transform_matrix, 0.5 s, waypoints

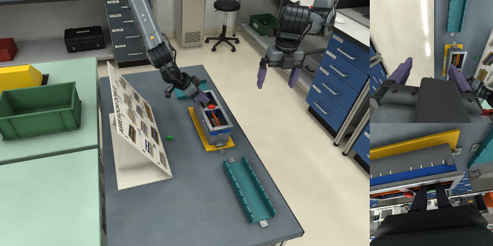R 279 -256 962, -15 68 -72, -98 -21 0, 26. L 461 -53 1155, 0 0 -100, 0 -100 0, 94. Base. Camera 1167 -388 1631, -74 4 -67, 5 100 1
right matrix: 0.147 -0.978 -0.147 0.279 -0.702 -0.208 0.681 -0.256 -0.697 0.003 -0.717 0.962; gripper: 0.026
left matrix: 1.000 0.000 0.000 0.461 0.000 -1.000 0.000 -0.053 0.000 0.000 -1.000 1.155; gripper: 0.094
base: 0.000 0.000 0.000

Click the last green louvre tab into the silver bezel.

right matrix: 0.146 -0.978 -0.147 0.279 -0.699 -0.208 0.684 -0.257 -0.700 0.003 -0.714 0.975; gripper: 0.029
left matrix: 1.000 0.000 0.000 0.461 0.000 -1.000 0.000 -0.053 0.000 0.000 -1.000 1.154
